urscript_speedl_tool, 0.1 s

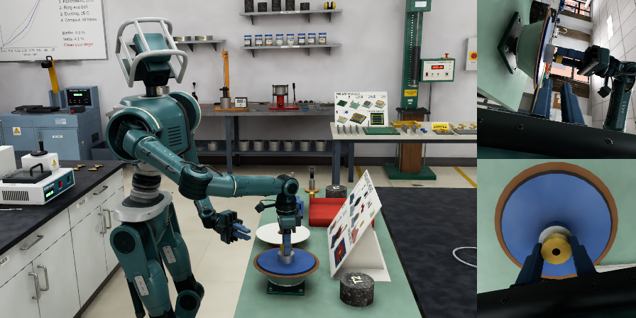R 133 669 1435, 0 100 0, -1 0 100, 38. L 7 676 1567, 66 0 -75, 0 -100 0, 15. Base. Camera 1564, -1 25 97, 100 3 0

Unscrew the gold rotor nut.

speedl(in_tool([0.000, 0.000, 0.000, 0.00, 0.00, 0.95]), a=5) # right
rq_move(255) # right
speedl(in_tool([0.000, 0.000, 0.000, 0.00, 0.00, 0.00]), a=5) # left
rq_move(221) # left
set_base([0.000, 0.000, 0.00])
